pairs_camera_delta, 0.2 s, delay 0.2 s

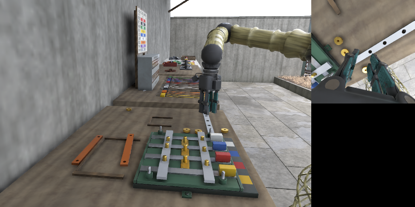R 227 23 993, -1 97 25, 84 -13 53, 34. Base. Camera 373, 1 -97 -26

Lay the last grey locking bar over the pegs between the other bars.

position x=+18 y=-10 z=+74 rotation rx=-0.1 ry=+31.2 rz=+7.9 | base forward=+0 left=+0 turn_left=+0.0
